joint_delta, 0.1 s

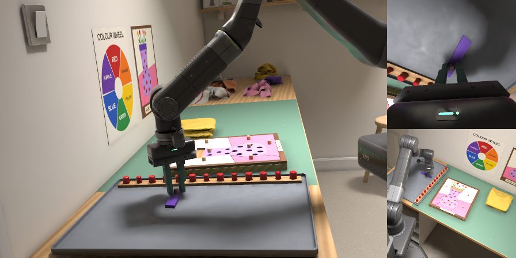R joints 2 62 66 0 52 -106, 667 -91 27, 0 0 -100, 97 24 0, 21. Torso joints 430. Base. Camera 733 960 420, -12 -97 -23, -98 14 -10

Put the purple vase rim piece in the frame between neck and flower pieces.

R500500500500500500486 B500500500
